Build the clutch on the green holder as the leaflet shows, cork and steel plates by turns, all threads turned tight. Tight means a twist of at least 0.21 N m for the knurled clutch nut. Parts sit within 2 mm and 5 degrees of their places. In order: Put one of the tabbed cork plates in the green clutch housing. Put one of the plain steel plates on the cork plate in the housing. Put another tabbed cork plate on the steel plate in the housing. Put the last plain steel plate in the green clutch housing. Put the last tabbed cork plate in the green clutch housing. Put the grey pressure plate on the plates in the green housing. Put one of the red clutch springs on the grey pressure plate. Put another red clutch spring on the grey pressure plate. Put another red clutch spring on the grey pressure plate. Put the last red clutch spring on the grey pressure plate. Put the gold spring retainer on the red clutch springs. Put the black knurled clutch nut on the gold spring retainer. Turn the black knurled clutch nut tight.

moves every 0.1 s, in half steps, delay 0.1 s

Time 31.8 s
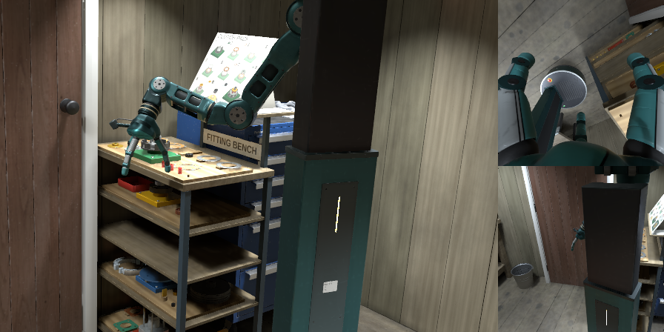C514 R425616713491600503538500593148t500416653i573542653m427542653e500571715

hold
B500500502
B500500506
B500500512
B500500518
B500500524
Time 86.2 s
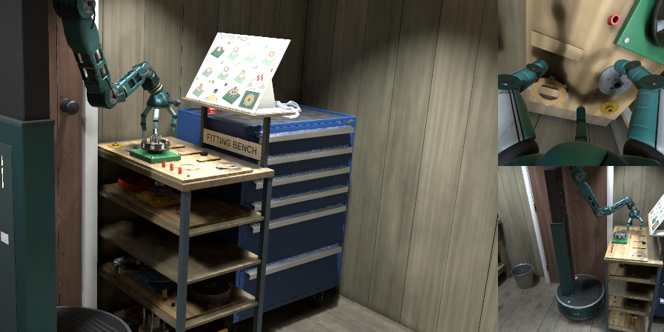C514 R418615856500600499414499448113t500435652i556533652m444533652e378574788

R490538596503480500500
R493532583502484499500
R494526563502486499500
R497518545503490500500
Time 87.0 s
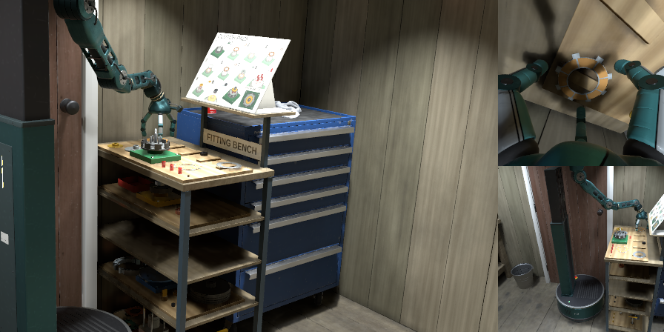C514 R415625883500600499426499432113t500435652i556533652m444533652e382559809

hold
hold
R497512500502502499500t500508500i495497500m505497500
R496522501502504499500
R496522501t500506500i495497500m505497500
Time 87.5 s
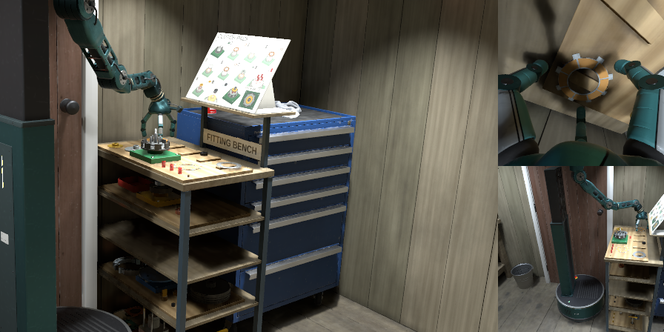C514 R415626883500600500426500433111t500437652i556532652m444532652e382559809

R498514501t500501500i495497500m505497500
Ri495497500m505497500
Ri495497500m505497500
Rt500502500i495497500m505497500
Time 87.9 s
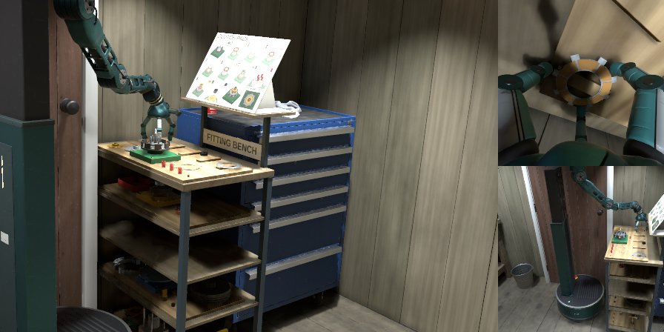C514 R415629883500600500425500434098t500442652i549528652m451528652e382559809

Rt500504500i495497500m505497500
Ri499500500m500500501
Rt500506500i490494499m510494499
Rt500514499i480488497m521488497
Rt500521498i472484494m529483494
hold
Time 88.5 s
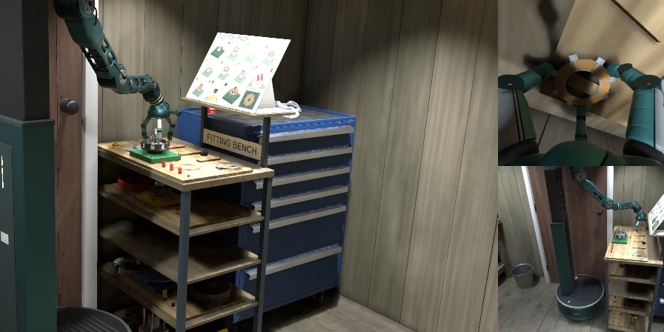C514 R415629883500600500425500434091t500444652i545526652m454526652e382559809

Rt500521498
R502498499500502500500
R504484489500504500500
R505468475500508500500
R507458447500516500500
R508456421500524500500
